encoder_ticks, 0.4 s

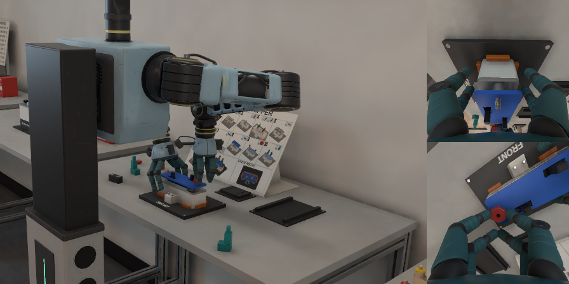R joints 84 18 -107 109 -102 75 -146, 349 -1 919, 1 0 -100, 50 87 0, 20, tips 18 -17 131, 19 19 131, -19 6 127, -19 -6 127. L joints 70 63 -107 125 -111 49 66, 332 142 868, 1 -34 -94, 100 1 0, 85, tips 18 51 131, 19 -51 131, -19 -51 131, -19 51 131. Torso joints 771. Base. Camera -663 -1141 1422, 66 71 -25, 74 -67 4
3004,2252,835,3292,884,2897,383,20,18,-17,131,19,19,131,-19,6,127,-19,-6,127,2848,2759,826,3469,787,2610,2798,85,18,51,131,19,-51,131,-19,-51,131,-19,51,131,771,0,0,2048

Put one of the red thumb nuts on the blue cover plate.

2992,2267,846,3307,875,2910,600,5,18,-5,126,20,-2,122,-19,0,124,-19,1,123,2849,2759,826,3468,788,2610,2797,63,18,39,131,19,-38,131,-19,-39,131,-19,40,131,771,0,0,2048
